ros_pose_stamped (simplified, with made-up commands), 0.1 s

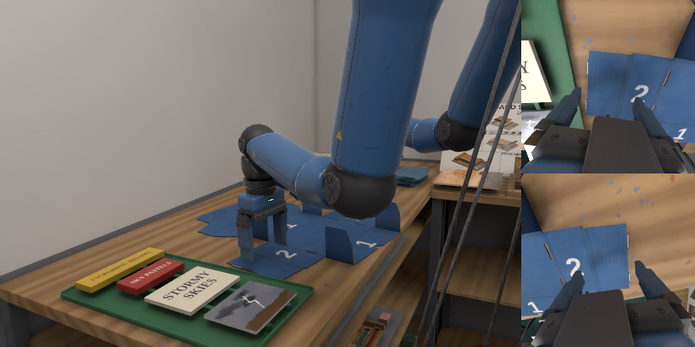R 518 -372 45, 0 4 -100, 17 -99 -4, 94. L 461 92 45, 1 -4 -100, 8 -100 4, 94. Base. Camera -187 681 394, 72 -66 -21, -68 -74 -3
right_pose: {position: {x: 0.5180, y: -0.3721, z: 0.0450}, orientation: {x: -0.996, y: -0.084, z: 0.000, w: 0.021}}
right_gripper: {position: 0.0940}
left_pose: {position: {x: 0.4606, y: 0.0917, z: 0.0448}, orientation: {x: 0.999, y: 0.040, z: 0.002, w: 0.020}}
left_gripper: {position: 0.0940}
base: {forward: 0.0000, left: 0.0000, turn_left: 0.000}

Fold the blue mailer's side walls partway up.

right_pose: {position: {x: 0.5182, y: -0.3721, z: 0.0407}, orientation: {x: -0.996, y: -0.086, z: -0.002, w: 0.019}}
left_pose: {position: {x: 0.4608, y: 0.0916, z: 0.0405}, orientation: {x: 0.999, y: 0.035, z: 0.002, w: 0.020}}
